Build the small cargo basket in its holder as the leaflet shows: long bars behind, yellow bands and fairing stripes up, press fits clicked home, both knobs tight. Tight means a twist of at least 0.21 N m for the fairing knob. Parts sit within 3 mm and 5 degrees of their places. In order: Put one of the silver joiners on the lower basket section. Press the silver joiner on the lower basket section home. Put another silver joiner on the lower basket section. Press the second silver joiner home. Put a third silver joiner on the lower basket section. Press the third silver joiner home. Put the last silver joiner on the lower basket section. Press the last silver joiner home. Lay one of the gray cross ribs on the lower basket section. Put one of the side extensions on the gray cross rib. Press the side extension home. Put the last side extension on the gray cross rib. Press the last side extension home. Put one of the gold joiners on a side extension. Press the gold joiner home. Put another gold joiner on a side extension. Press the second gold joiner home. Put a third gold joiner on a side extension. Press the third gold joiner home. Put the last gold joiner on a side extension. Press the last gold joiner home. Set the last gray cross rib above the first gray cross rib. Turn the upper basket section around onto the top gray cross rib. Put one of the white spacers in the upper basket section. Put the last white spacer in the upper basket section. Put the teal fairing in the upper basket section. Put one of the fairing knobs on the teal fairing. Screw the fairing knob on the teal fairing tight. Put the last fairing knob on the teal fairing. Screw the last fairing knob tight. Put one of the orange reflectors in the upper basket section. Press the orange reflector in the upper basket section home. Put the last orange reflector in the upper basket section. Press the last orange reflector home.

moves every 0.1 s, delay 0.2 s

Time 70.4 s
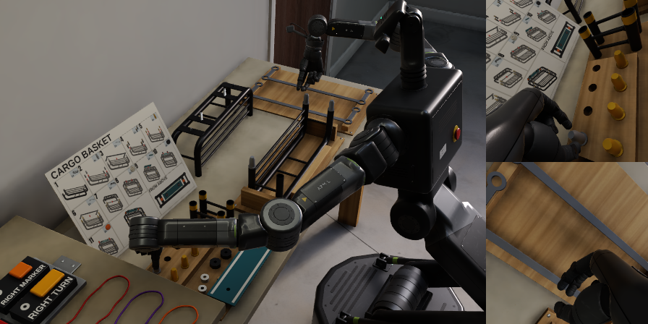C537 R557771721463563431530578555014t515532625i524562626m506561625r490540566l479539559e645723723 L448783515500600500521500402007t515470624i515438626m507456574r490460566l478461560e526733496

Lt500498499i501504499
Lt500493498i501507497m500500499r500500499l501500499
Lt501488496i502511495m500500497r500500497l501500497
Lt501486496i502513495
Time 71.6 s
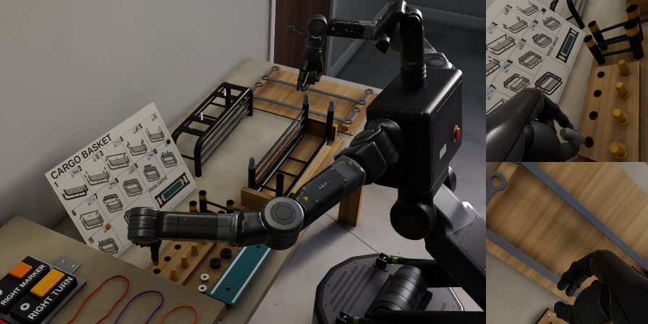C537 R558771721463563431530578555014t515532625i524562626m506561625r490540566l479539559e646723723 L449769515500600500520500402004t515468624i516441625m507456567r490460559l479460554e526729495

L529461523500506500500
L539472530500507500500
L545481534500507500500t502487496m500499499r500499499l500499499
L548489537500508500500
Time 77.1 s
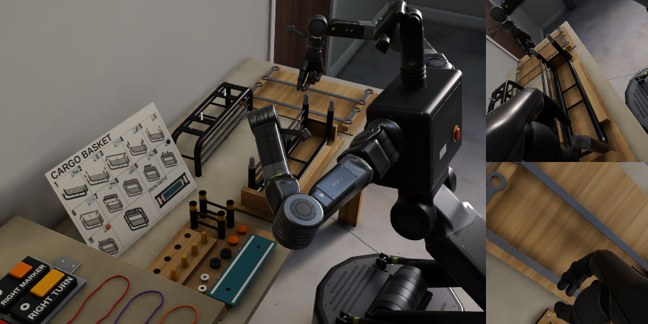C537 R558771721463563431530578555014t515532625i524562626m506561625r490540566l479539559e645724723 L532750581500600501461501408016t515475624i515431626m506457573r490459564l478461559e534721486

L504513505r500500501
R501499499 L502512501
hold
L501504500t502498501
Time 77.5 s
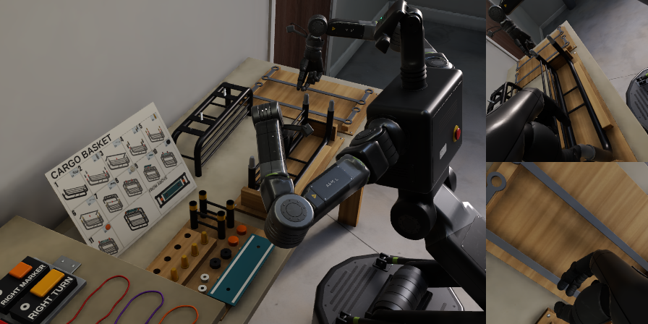C537 R558771721463563431530578555014t515532625i524562626m506561625r490540566l479539559e645723723 L533752585499600500462499408018t514477624i515431626m506456574r490460566l479461560e530724490

L500494500
L500489500t503498501
L501490500t502497500
Lt500499500
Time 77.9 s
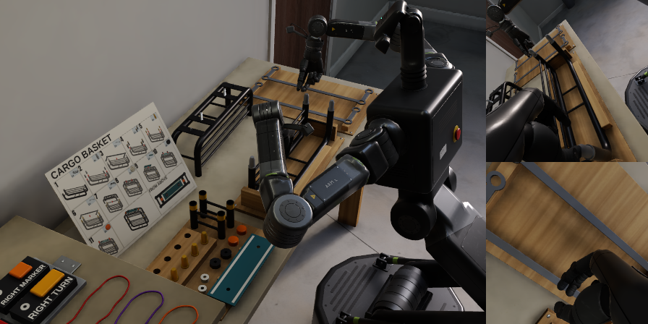C537 R557771722463563431530578555014t515532625i524562626m506561625r490540566l479539559e645724723 L533750585500600499461499408017t515475625i515431626m506456574r490460566l479461560e529725491

L502498499t499500500
hold
R500500500 L500498499i500501500
R500506500 L498491498
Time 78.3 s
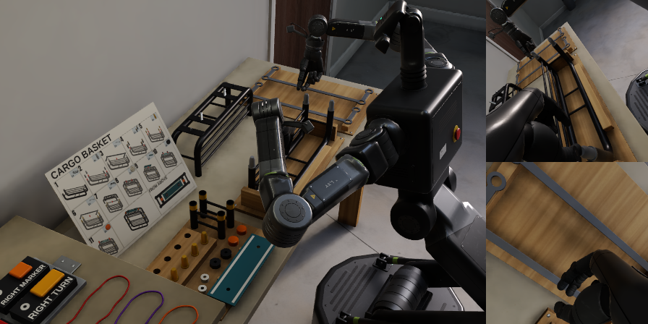C537 R558771721463563431530578555014t515532625i524562626m506561625r490540566l479539559e645723723 L533749585500600500461500408016t515474625i515431626m506456574r490460566l479461560e529725491

R500514500 L493485496500501500500
R500522499500499500500 L480490489
R500527499e498507499 L466500482500502500500
R500526499 L456508476500502500500
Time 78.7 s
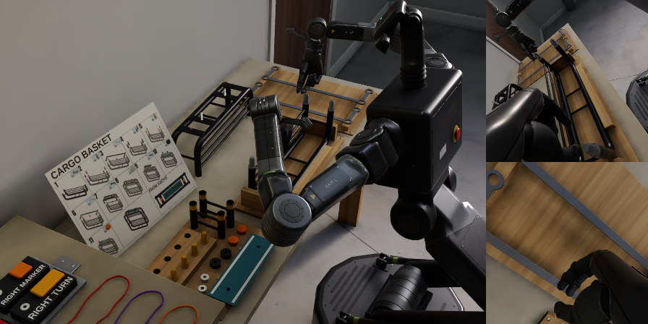C537 R557776722463563431529578555014t515532625i524562626m506561625r490540566l479539559e645725723 L530745583500600500460500408016t515474625i515431626m506456574r490460566l479461560e529724491

R500521500 L453510474500502500500
R500518500 L452512474500502500500
R500517499 L452511474500502501500
R500515497 L452511475500503501500
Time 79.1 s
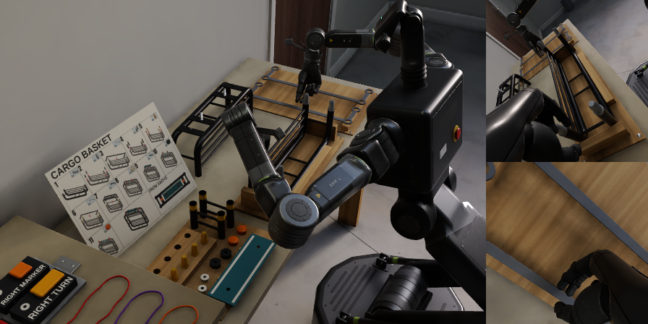C537 R557785721464563431529578555014t515532625i524562626m506561625r490540566l479539559e644728722 L511749574501600500458501409016t515474625i515432626m506456574r490460566l479461560e532722488

R499511496 L452511475
R498506494 L453513475499502500500
R497502493 L455515475499502500500
R497499492 L462522480
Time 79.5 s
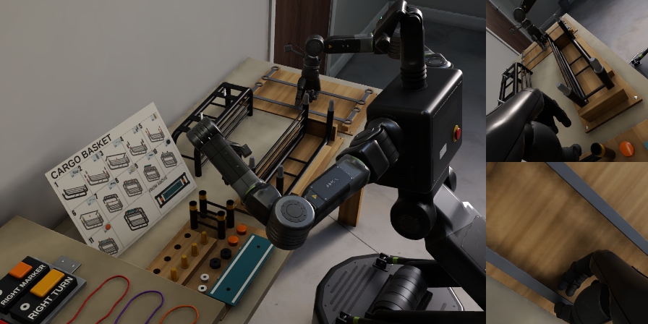C537 R556790720464563431529578555014t515532625i524562626m506561625r490540566l479539559e644730722 L492754564501600501455501411016t515474625i515432626m506456574r490460566l479461560e529726491

R497499492 L472529485499502501500
Rm501501500 L486530492
R500499498m501502500 L495524497
L500513500500500501500
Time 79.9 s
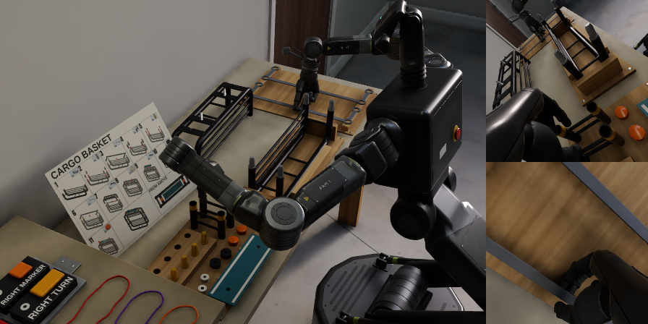C537 R555790717464563431529578556014t515532625i524562626m506560625r490540566l479539559e643730722 L480765557501600500453501412016t515475625i515432626m506456574r490460566l479461560e526731495

hold
hold
hold
Rm500502501
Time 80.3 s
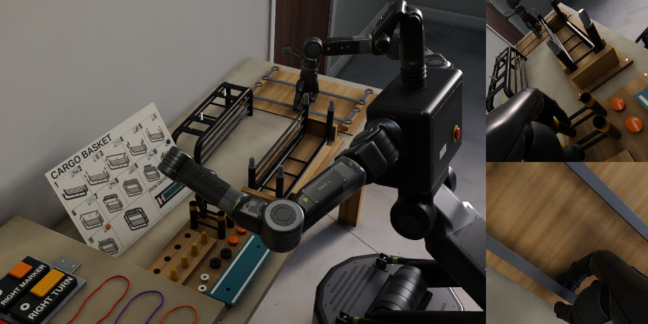C537 R555790717464563431529578556014t515532625i524562626m507561625r490540566l479539559e643730722 L480768557500600500453500412016t515475625i515432626m506456574r490460566l479461560e527732495

Rm499502501
hold
L501498501
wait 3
R502498501493500504500t500506500i500494500m500496500
R503497503487501507500m500495500
R503497503489501506500t500506500i500499500
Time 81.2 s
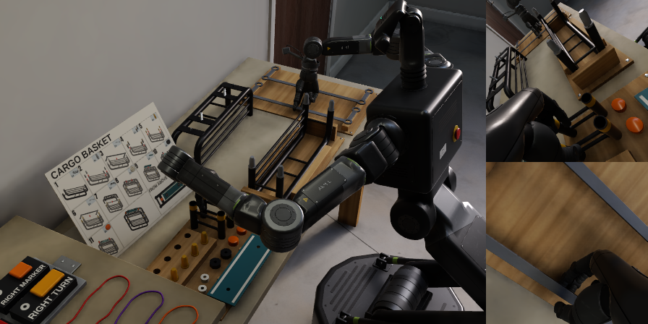C537 R555790717464563431529578555014t515532625i524561626m506561625r490540566l479539559e643730722 L480768558500600500453500412016t515475625i515432626m506456574r490460566l479461560e527732495

Rt500505500i499500499m500501499
Rt500505500
Rt500501499i500496499m500497499
Rt500505497i499493498m500493498l500500499
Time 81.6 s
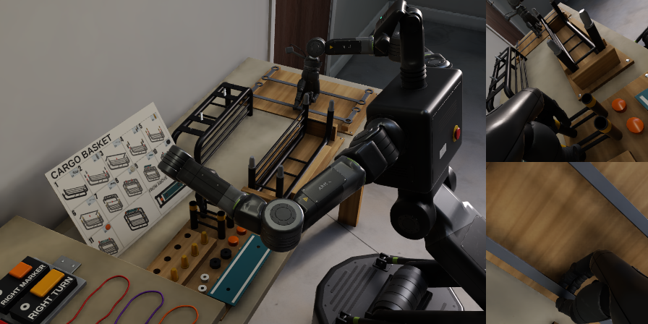C537 R555789718460552424524586545006t515539625i524561626m506560626r490540566l479539559e645732722 L480768558500600500453500412016t515475625i515432626m506456574r490460566l479461560e527732495

Rt501511495i498490497m500490497r500500497l500500497
Rt502519492i498488496m500488495
Rr500500497l501500497
Rr500500497l501501498
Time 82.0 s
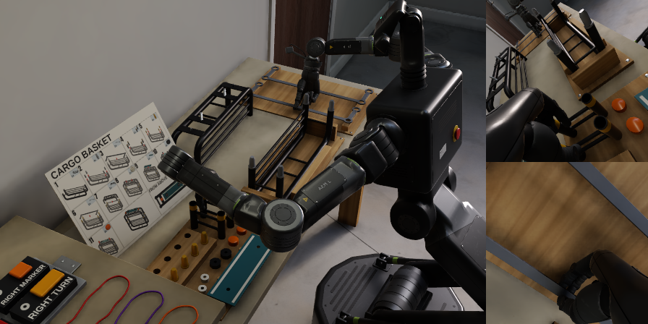C537 R555789718460552424524586546001t515542623i523558625m506558625r490540564l479539557e645732722 L480768558500600500453500412016t515475625i515432626m506456574r490460566l479461560e527732495

R501497500m498490495l501501498
R501489500r500500497l500500498
R501477500l500500498
R500462500500502500500r500501497l500500498
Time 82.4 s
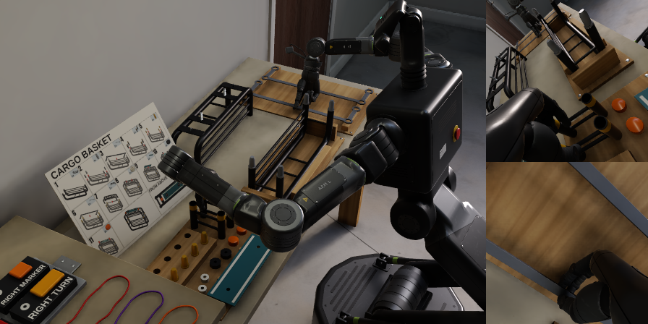C537 R555788718460552424524586545000t515543623i524557625m506558626r490540560l479540554e645732722 L480768558500600500453500412016t515475625i515432626m506456574r490460566l479461560e527732495

R501450498500505500500
R500445490500510500500l500501498
R499444481500514500500r499501499e510478502
R496451469500516500500
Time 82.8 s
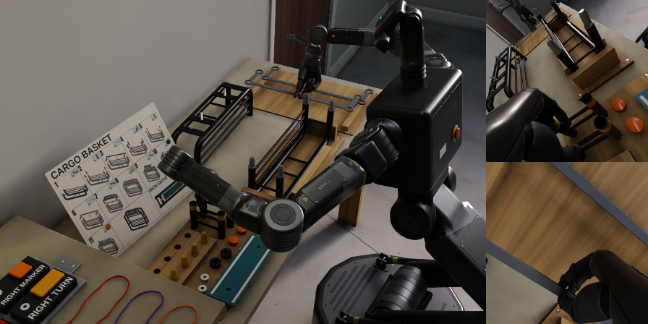C537 R555771717454552427527586544000t515543623i524557625m506557625r490541558l479540552e648726723 L480768558500600500453500412016t515475625i515432626m506456574r490460566l479461560e527732495

R494459461500517500500
R493470456500518500500r500501499l500501500
R493478457499519500500
R494483459499519500500
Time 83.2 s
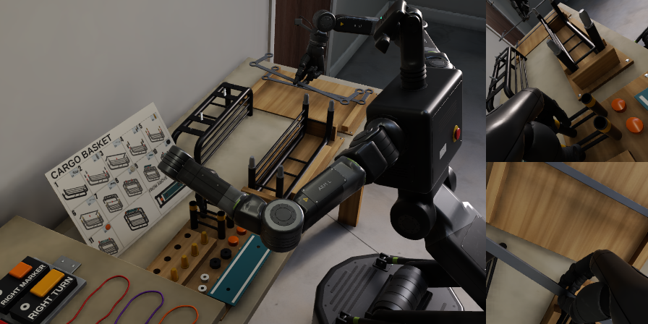C537 R552755703439552440537585537000t515543623i524557625m506557625r490541557l478541551e650719723 L480768558500600500453500412016t515475625i515432626m506456574r490460566l479461560e527732495

R494484460499520500500
R494485461500520500500
R494487461500520500500t504515494i497488496m500489495r500501499e478488498
R494488461500520500500e474486497
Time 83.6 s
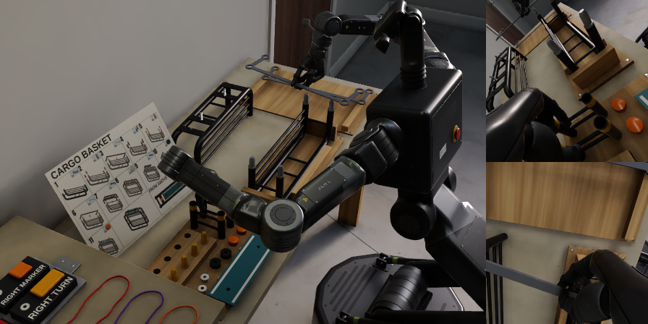C537 R549750689427552456544586526000t514544623i524558626m506558625r490542556l478542551e647717723 L480768558500600500453500412016t515475625i515432626m506456574r490460566l479461560e527732495

R494489461499520500500e468485494
R494490461499520500500e463484491
R494492461499520500500e461483489
R494494460500520500500 L502499500
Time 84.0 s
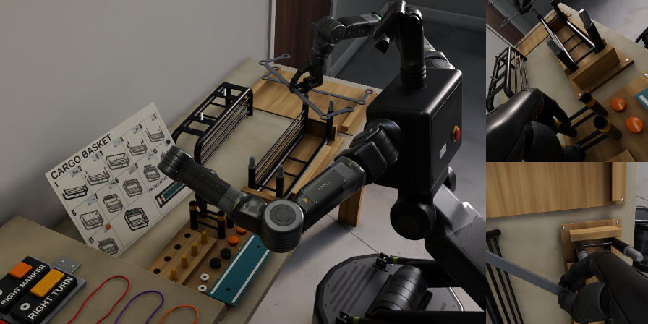C537 R545745673417552480550586512000t515544623i524558626m506558626r490543556l478542551e633710721 L479768558500600500453500412016t515475625i515432626m506456574r490460566l479461560e526732495

R493495460500520500500
R493498460500520500500
R493499460499521500500
R493500459499521500500
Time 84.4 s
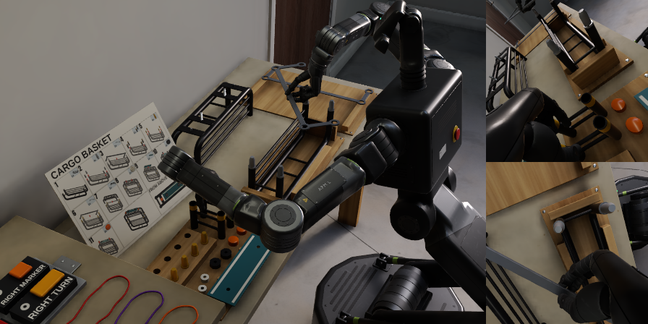C537 R541744658415552504552586498000t515544623i524558626m506557626r490543556l478542551e615704714 L480768558500600500453500412016t515475625i515432626m506456574r490460566l479461560e527732494

R492501460500520500500
R492503461500519500500
R493503463500518501500
R495502470499515501500
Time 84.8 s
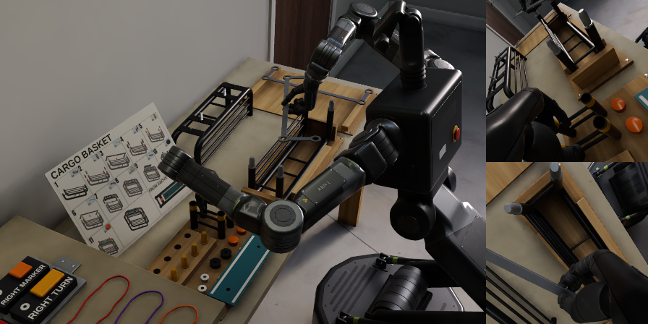C537 R537745643419552527549586484000t515544623i524558626m506557626r490543556l478542551e596699699 L480768557500600500453500412016t515475625i515432626m506456574r490460566l479461560e527732494

R497501479499511500500
R499500489500506500500t502514494i497488495m499489494
R501499497500502500500
hold
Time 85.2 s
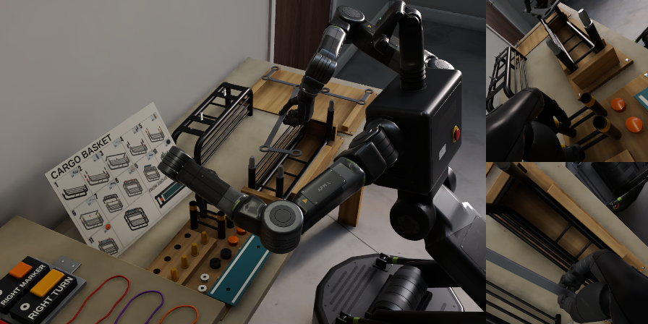C537 R535746634424552540546586476000t515544623i524558626m506557626r490543556l478542551e587698689 L480768557500600500453500412016t515475625i515432626m506456574r490460566l479461560e527732494

hold
hold
Rt503514494l501498501
hold
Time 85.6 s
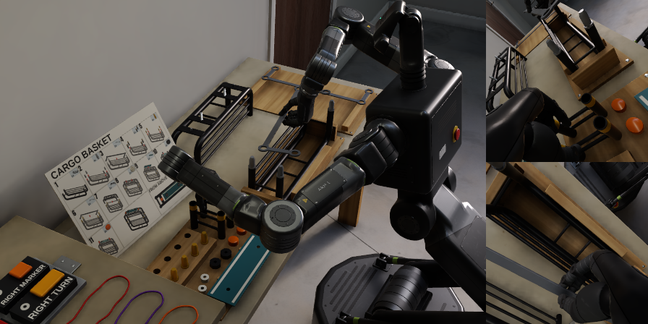C537 R536746634424552540545586476000t515544623i523558626m506557625r490543556l478542551e587698689 L480768558500600500453500412016t515475625i515432626m506456574r490460566l479461560e527732494

hold
Rl501499502
Rl501499502
hold
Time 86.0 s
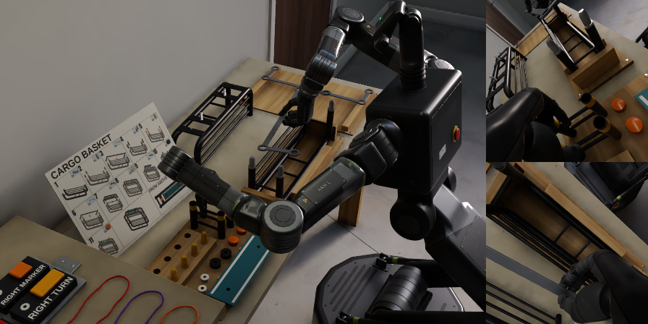C537 R536746634424552540545586476000t515544623i523558626m506557625r490543556l479540552e587698689 L480768558500600500453500412016t515475625i515432626m506456574r490460566l479461560e527732494

hold
hold
hold
R501499500502503500500
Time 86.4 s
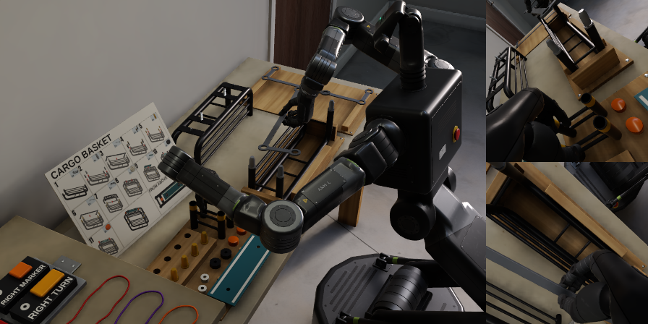C537 R536746634424552540545586476000t515544623i523558626m506557625r490543556l479539553e587698689 L480768558500600500453500412016t515475625i515432626m506456574r490460566l479461560e527732494

R500501499503505501500
R499504499505508501500
R499505499506510501500
R500507500505509501500
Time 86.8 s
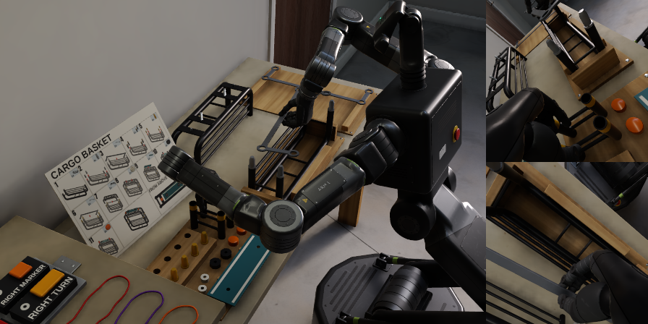C537 R535747634426549546543587476000t515544623i523558626m506557625r490543556l479539553e585697686 L480768558500600500453500412016t515475625i515432626m506456574r490460566l479461560e527732494

R500507499503506501500
R501505500502503500500
hold
hold
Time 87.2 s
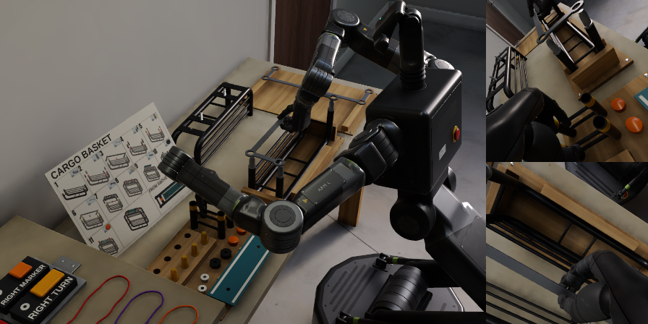C537 R535750634431546555540589477000t515544623i523558626m506557625r490543556l479539553e582697682 L480768557500600500453500412016t515475625i515432626m506456574r490460566l479461560e527732494

hold
R502498500
hold
R502498501500499500500
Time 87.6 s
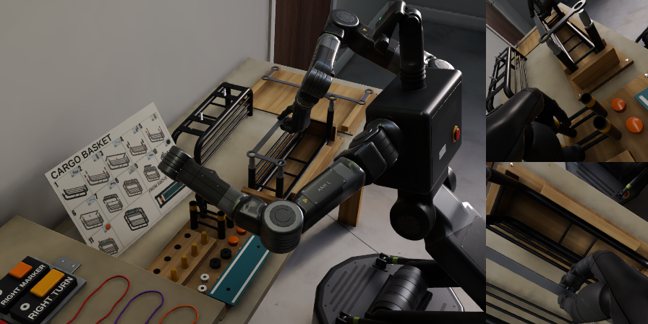C537 R535750634431546556541589477000t515544623i523558626m506557625r490543556l479539553e582697681 L480768558500600500453500412016t515475625i515432626m506456574r490460566l479461560e527732494

hold
hold
hold
R502503500
